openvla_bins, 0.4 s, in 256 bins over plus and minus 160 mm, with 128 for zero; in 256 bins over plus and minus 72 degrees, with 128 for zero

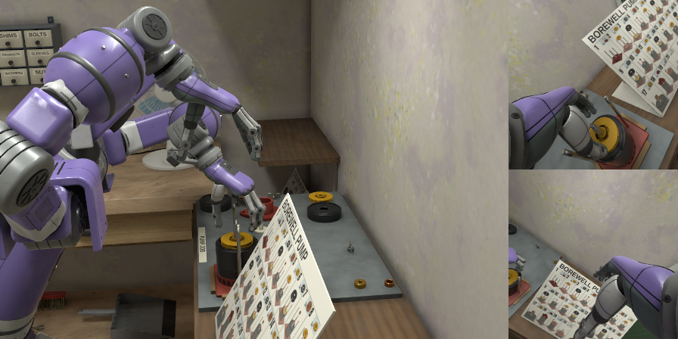R -60 -28 1037, 3 94 33, 99 -6 9, 96, tips 15 -12 123, 21 106 124, 4 106 125, -13 107 122. L -40 115 1364, 4 95 32, -95 -6 31, 62, tips 15 -9 125, 24 -84 125, 7 -86 126, -10 -40 66. Base. Camera 707, -3 -94 -33

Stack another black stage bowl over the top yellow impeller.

128 128 128 128 128 128 255 128 128 128 128 128 128 128 128 128 128 128 128 145 79 141 128 130 129 255 128 140 127 128 116 127 128 115 128 128 128 128 128 128 128
